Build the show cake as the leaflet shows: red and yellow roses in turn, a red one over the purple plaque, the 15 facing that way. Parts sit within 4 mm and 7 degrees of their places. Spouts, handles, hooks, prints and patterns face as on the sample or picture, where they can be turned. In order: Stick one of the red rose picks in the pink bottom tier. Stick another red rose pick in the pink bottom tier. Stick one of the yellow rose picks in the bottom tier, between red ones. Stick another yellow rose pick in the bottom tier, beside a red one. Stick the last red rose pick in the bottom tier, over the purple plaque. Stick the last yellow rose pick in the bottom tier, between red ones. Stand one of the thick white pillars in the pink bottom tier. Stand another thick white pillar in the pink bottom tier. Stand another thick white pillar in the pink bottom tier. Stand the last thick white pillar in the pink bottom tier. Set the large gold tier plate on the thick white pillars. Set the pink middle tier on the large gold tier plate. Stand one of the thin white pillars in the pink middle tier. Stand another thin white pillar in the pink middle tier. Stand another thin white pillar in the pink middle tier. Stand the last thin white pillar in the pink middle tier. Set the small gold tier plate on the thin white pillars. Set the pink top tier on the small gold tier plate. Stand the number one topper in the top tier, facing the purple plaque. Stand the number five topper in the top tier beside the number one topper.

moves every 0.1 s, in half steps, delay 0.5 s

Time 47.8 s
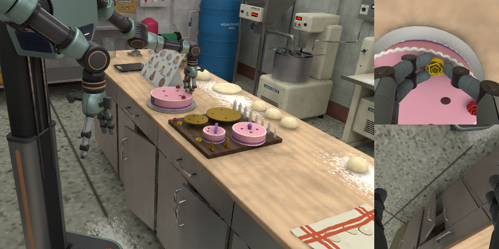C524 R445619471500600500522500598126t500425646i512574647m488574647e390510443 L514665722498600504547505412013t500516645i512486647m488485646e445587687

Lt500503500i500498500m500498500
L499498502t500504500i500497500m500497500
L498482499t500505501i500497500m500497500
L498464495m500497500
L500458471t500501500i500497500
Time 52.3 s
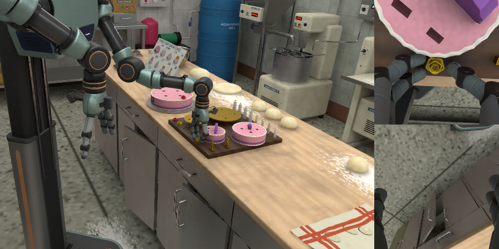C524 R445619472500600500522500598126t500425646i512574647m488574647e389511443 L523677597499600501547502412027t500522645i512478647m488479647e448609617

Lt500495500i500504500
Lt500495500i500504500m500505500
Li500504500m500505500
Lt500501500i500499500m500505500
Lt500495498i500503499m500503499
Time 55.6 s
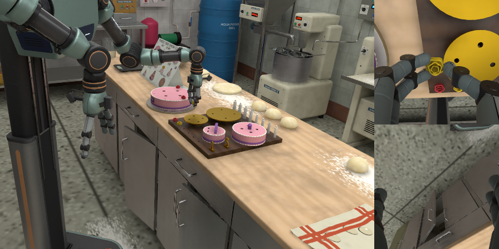C524 R445619472500600500522500598126t500425646i512574647m488574647e389511443 L518658663499600503535503406014t500516645i512485646m488486646e440606668

L489496576
L491496558502502501500
L495498531502502501500
L499498508
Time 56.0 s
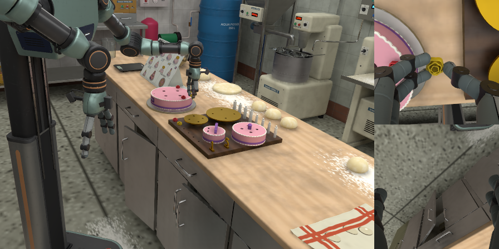C524 R445619472500600500522500598126t500425646i512574647m488574647e389511443 L516657687499600503529503404014t500516645i512485646m488486646e438596683

hold
hold
hold
hold
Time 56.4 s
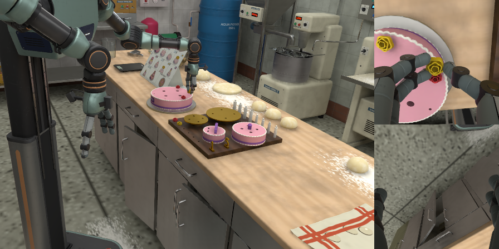C524 R445619472500600500522500598126t500425646i512574647m488574647e390511443 L515656702499600504527504404014t500516645i512485646m488486646e437590690

B498501505
B493502519
L497498501498500499500 B486504537
L494498504 B481506550
B478507556
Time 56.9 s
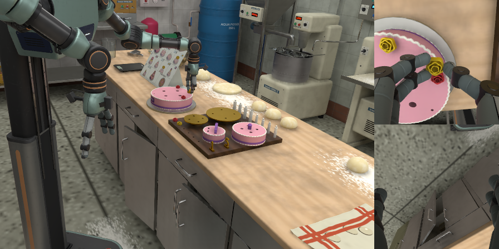C524 R445619472500600500522500598126t500425646i512574647m488574647e390511443 L515656702499600504527504404014t500516645i512485646m488486646e437589690

B479507552
B484506542
B491503524
hold
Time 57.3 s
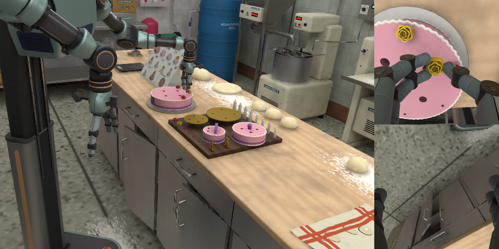C524 R449620476500600500516500599126t500425646i512574647m488574647e394511445 L506656710498600504532504405014t500516645i512485646m488486646e428589695

hold
hold
hold
hold
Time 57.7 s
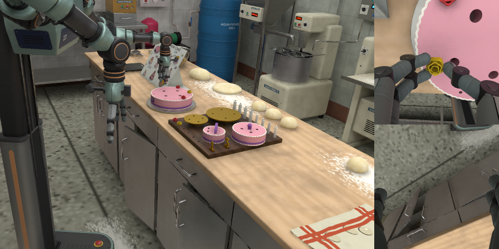C524 R454618495500600500501500600126t500425646i512574647m488574647e407511455 L474656735499600503546503411014t500516645i512485646m488486646e401589706

hold
hold
hold
hold
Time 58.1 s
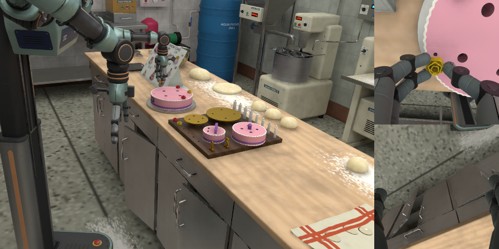C524 R456619494500600500500500600126t500425646i512574647m488574647e408510455 L474656735498600503547504412014t500516645i512485646m488486646e400590706

L500502497
L498506499497500500500
L496504499
L496500499
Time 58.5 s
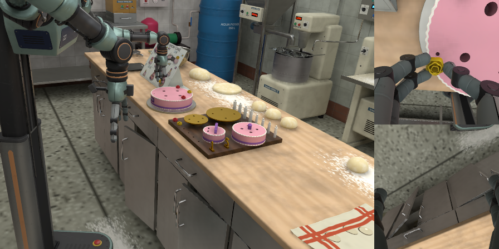C524 R455619496500600500500500600126t500425646i512574647m488574647e408511455 L472656736498600503547503412014t500516645i512485646m488486646e399589707

hold
hold
L498512499
L498526499
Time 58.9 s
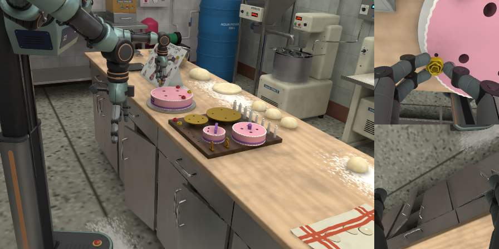C524 R456619495500600500500500600126t500425646i512574647m488574647e408511455 L473657735498600502547503412014t500516645i512485646m488486646e400590706

L498528499
L498520499501500498500
hold
hold
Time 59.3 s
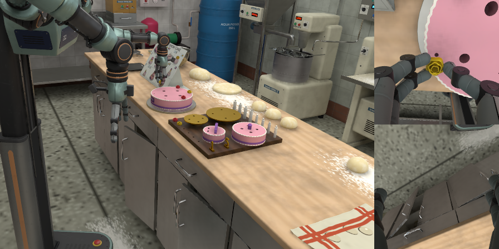C524 R455619495500600500500500600126t500425646i512574647m488574647e408511455 L473658735498600502547502412014t500516645i512485646m488486646e400590706

L497498500
hold
hold
L498504499
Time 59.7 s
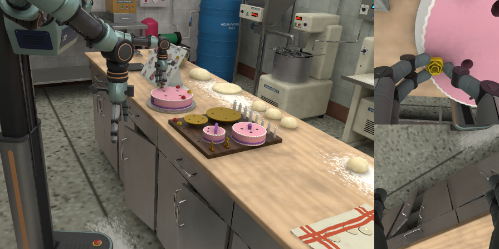C524 R456619495500600500500500600126t500425646i512574647m488574647e408511455 L473663735498600502547503412014t500516645i512485646m488486646e401592704

L497508500
L497510500
L498510499
L498508499
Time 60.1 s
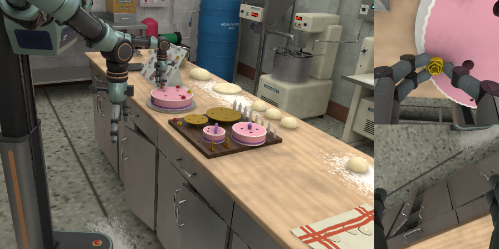C524 R456619495500600500500500600126t500425646i512574647m488574647e408511455 L473664735499600502547503412014t500516645i512485646m488486646e401592704

R497498500 Lt500485494i500513495m500513495
Lt500483493i500515494m500515494
Lt500481491i500517493m500516493
Lt500485494i500513495m500512495
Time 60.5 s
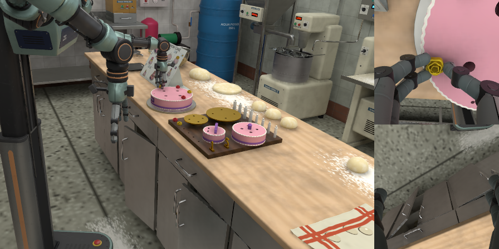C524 R456619495500600500500500600126t500425646i512574647m488574647e408511455 L473665735499600502547503412014t500516645i512485646m488486646e402593703

L494504501t500495499i500504499m500504499
L494502501t500501500i500499500m500499500
L494502501t500502500i500498500m500498500
Lt500503500i500497500m500497500
Lt500504500i500496500m500496500
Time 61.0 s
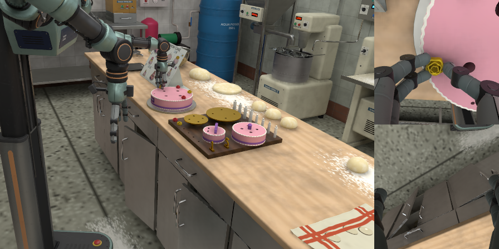C524 R455619495500600500500500600126t500425646i512574647m488574647e408511455 L473665735499600502547502412014t500516645i512484646m488486646e402593703

L496498502t500504500i500496500m500496500
L497484500t500504501i500498500
L499466494
L503456470500504500500t500501500m500498500
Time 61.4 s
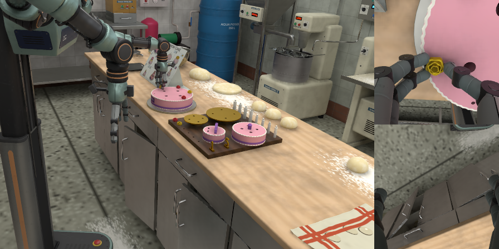C524 R456619495500600500500500600126t500425646i512574647m488574647e408511455 L473665735499600502547502412017t500517645i512483647m488485647e402593703

L510456440500508500500
L520466415500512500500
L524478403500512500500
L526486394500512500500
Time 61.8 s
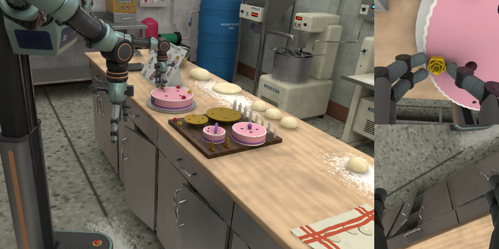C524 R456619495500600500500500600126t500425646i512574647m488574647e408511455 L473664735498600502547503412025t500521645i512479647m488481647e401592703

L526494397500512500500
L526498394498512499500
L524500395498512499500t500500501
L526504394500512500500
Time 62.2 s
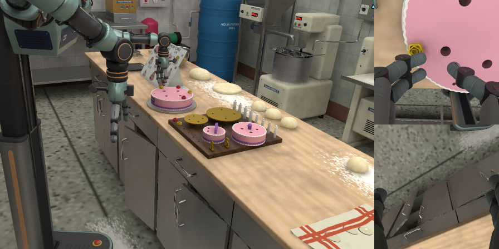C524 R455619495500600500500500600126t500425646i512574647m488574647e408511455 L476656724499600503542503409026t500522645i512479647m488479647e399593704

L526506397500512500500
L525508398500512500500
L525512398500512500500
L524518400498512499500
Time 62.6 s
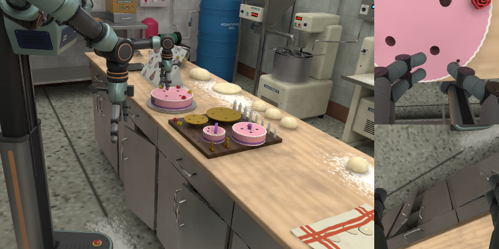C524 R456619495500600500500500600126t500425646i512574647m488574647e408511455 L482654701499600503534503406027t500522645i512479647m488479647e403602692

L524520403498512499500
L521526413500510500500
L520528425500510500500
L512530448500508500500
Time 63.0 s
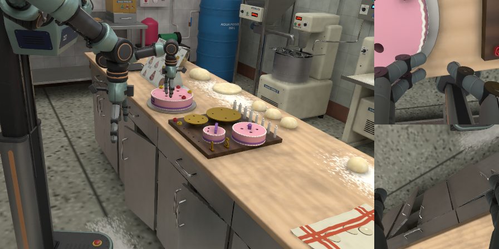C524 R456619495500600500500500600126t500425646i512574647m488574647e408511455 L488656678499600503525503403027t500522646i512479647m488479647e410611673

L506528472
L502516491
hold
hold
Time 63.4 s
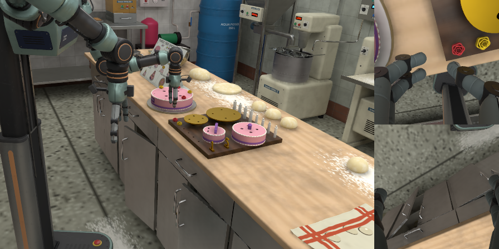C524 R456619495500600500500500600126t500425646i512574647m488574647e408511455 L494661656500600502516502401027t500522646i512479647m488479647e415614653

hold
hold
hold
L498500503
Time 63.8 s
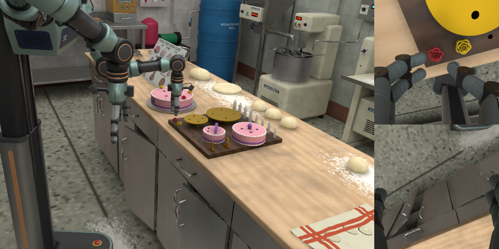C524 R456619495500600500500500600126t500425646i512574647m488574647e408511455 L496667648499600503513503401027t500522646i512479647m488479647e417614646

L496500505
hold
hold
hold
L499510502498502499500
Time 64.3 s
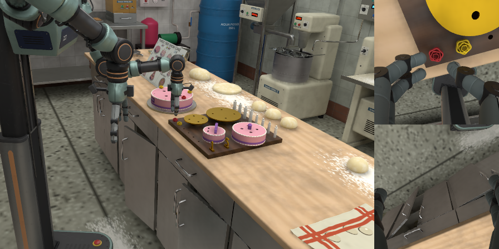C524 R456619495500600500500500600126t500425646i512574647m488574647e408511455 L496667648500600503513503401027t500522646i512479647m488479647e417614646

L500524500
L498534499
L498536499
L499532502
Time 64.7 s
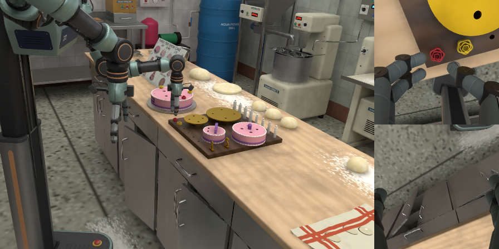C524 R456619495500600500500500600126t500425646i512574647m488574647e408511455 L496667649500600503513503401027t500522646i512479647m488479647e417614647

L499522502
L499510502
hold
Lt500501500
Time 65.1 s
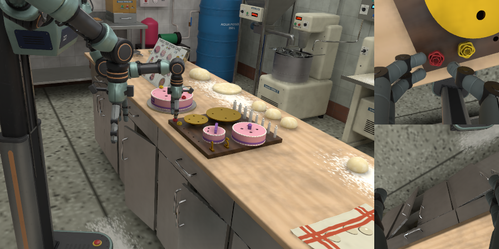C524 R456619495500600500500500600126t500425646i512574647m488574647e408511455 L496672648500600502512502401027t500522646i512479647m488479647e416614647

hold
Lt500496500i500504500m500504500
Lt500495500i500505500m500505500
Lt500495500i500505500m500505500
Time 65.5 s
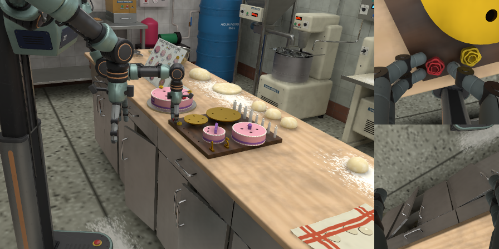C524 R456619495500600500500500600126t500425646i512574647m488574647e408511455 L496677648500600502512502401026t500522646i512479647m488479647e416614646

Lt500495500i500505500m500505500
Lt500497500i500505500m500505500
Lt500496499i500503499m500503499
Lt500488494i500509496m500509496
Lt500480491i500514494m500514494
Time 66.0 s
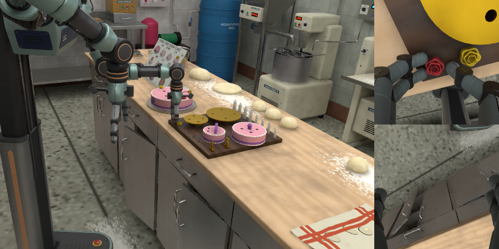C524 R456619495500600500500500600126t500425646i512574647m488574647e408511455 L496677648500600502512502401022t500520646i512482647m488481647e417614646

Lt500479489i500515493m500516493
Lt500480491i500515494
Lm500516493
hold
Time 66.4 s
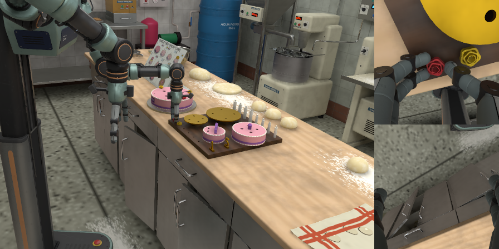C524 R455619495500600500500500600126t500425646i512574647m488574647e408511455 L496677648500600502512502401017t500518646i512484647m488484647e417614646

L497496500
L499484502
L496468505
L487456523500496500500
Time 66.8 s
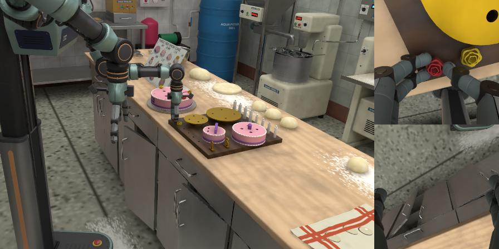C524 R456619495500600500500500600126t500425646i512574647m488574647e408511455 L496677648500600502512502401013t500516645i512486646m488485646e416614646

L477452543500492500500
L466452565500488500500
L459454580500486500500
L458460588500486500500
L458466588500486500500
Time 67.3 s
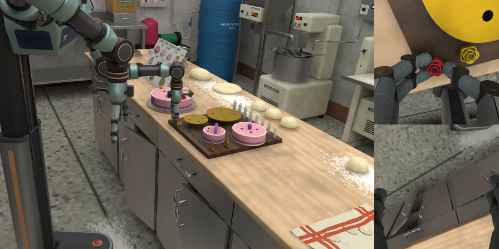C524 R456619495500600500500500600126t500425646i512574647m488574647e408511455 L496674649500600502512502401013t500516645i512486646m488485646e416615647

L455468589502486501500
L454470590502486501500
L455474589499486502500
L455476592499486502500
